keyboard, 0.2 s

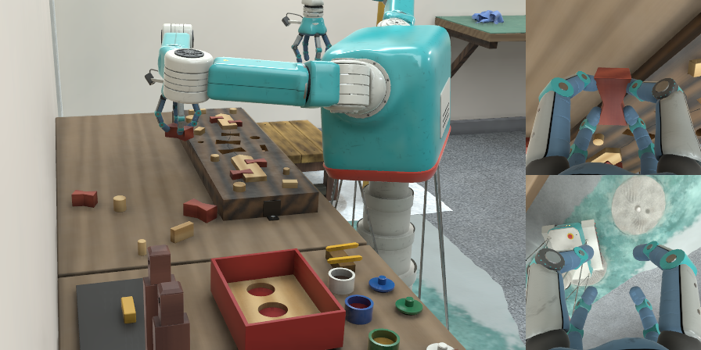R 158 418 2074, 2 100 0, 95 -2 31, 60, tips 0 -36 123, 36 0 123, 0 37 123, -37 0 124. L -190 501 1619, 0 100 0, -23 0 97, 36, tips 0 24 123, 27 0 123, 0 -26 123, -23 0 122. Base. Camera 599, 1 36 93, 100 -3 0

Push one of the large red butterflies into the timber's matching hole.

R> x1 L> d42 w17 q11 x15
